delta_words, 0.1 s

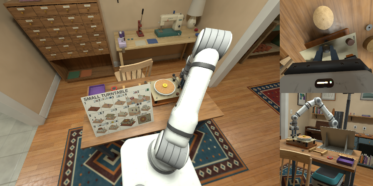R 361 641 612, 0 100 0, -4 0 -100, 24. Base. Head -11 51. Camera 1546, 0 78 62, 100 0 0

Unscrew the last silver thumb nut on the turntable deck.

R right 0 ccw 31 close 10 B500500500
